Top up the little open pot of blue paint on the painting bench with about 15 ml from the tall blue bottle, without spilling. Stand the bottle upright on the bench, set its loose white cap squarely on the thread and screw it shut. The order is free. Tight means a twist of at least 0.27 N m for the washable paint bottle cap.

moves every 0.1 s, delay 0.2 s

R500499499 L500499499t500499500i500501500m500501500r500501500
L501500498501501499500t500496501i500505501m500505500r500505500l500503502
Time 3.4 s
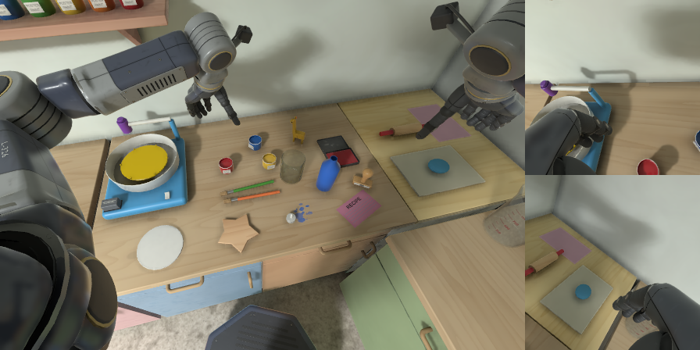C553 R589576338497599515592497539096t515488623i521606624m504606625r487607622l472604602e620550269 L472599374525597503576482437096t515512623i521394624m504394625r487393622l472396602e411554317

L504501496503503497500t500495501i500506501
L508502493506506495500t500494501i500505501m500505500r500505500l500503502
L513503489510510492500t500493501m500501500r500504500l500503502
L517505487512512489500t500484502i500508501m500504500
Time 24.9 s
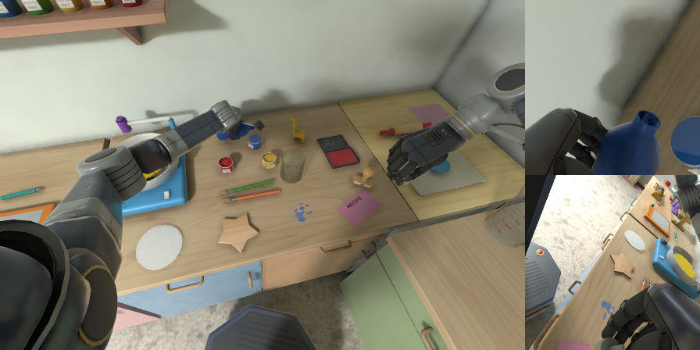C553 R584611332500600500403500476021t514527624i521563625m504564626r488557622l472560609e622560267 L472649414484597519486517402048t516484624i521420625m503422625r487426621l473428609e427591317

hold
hold
hold
Rt503523493m501490496
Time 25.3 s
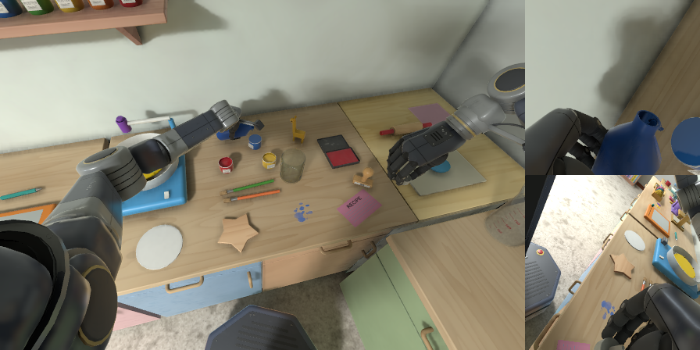C553 R584611332500600500403500476021t514527624i521563625m504563626r488557622l472560609e622560267 L472649414484597519486517402048t516484624i521420625m503422625r487426621l473428609e427591317

hold
hold
hold
hold
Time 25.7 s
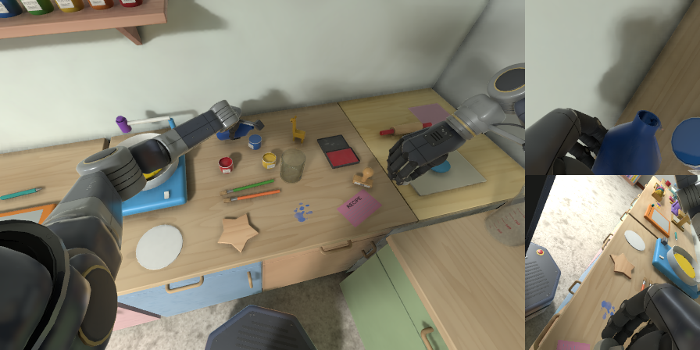C553 R584611332500600500403500476021t514526624i521563625m505563626r488557622l472560609e622560267 L472649414484597519486517402048t516484624i521420625m503422625r487426621l473428609e427591317

hold
L500496498500500498500
L500494498499500495500
L501491498498500490500e494497499
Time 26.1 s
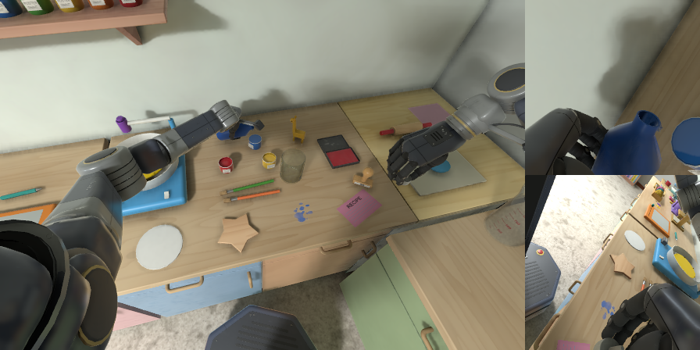C553 R584611332500600500403500476021t514526624i521563625m505563626r488557622l472560609e622560267 L472649414484597519486517402048t516484624i521420625m503422625r487426621l473428609e427591317

L502488498498501487500e491497498
Rt503523493 L502485498497501484500
L502484497497500482500
L504483494497500481500
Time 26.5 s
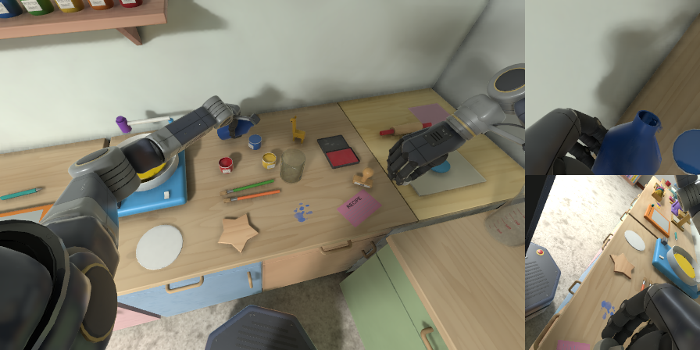C553 R584611332500600500403500476021t515526624i521563625m505563626r488557622l472560609e622560267 L473646413500599516488516402048t516484624i521420625m503422625r487426621l473428609e423590315

L506483489497500481500
L507480480497499482500
L509478470498497482500e481513480
L511476461498496481500e480517474
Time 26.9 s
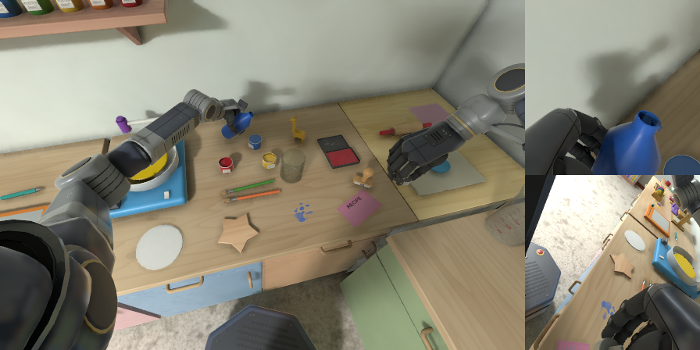C553 R584611332500600500403500476021t515526624i521563625m505563626r488557622l472560609e622560267 L476640411525596512492514401048t516484624i521420625m503422625r487426621l473428609e419593311

L513475457498497481500
L515476456498497482500
L517480456498496482500
L523486457498495485500
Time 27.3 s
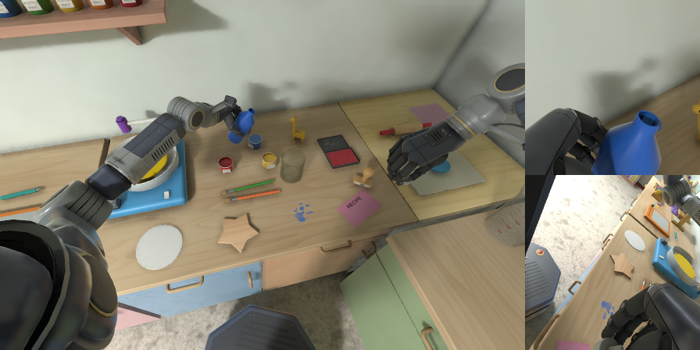C553 R584611332500600500403500476021t515526624i521563625m505563626r488557622l472560609e622560267 L483628393553584512502513401048t516484624i521420625m503421625r487426621l473428609e410604296

L529492459498495488500e512527474
R500500499 L534498460498495489500e519527476
L536501461499495491500
L538502462499495492500
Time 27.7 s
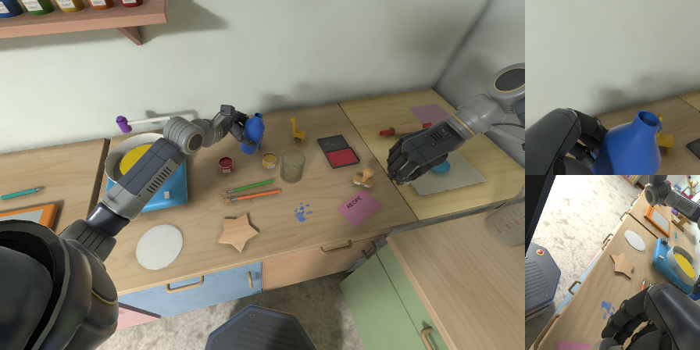C553 R584611332500600500403500476021t515526624i521563625m505563626r488557622l472560609e622560267 L493623378567572514511510401048t516484624i521421625m503421625r487426621l473428609e413613286

R499499499 L538502462499495492500
R495500500 L538504464499495492500e536521470
R490500501 L538507466499495493500e534516472
R483501504 L538512472499495495500e529511478
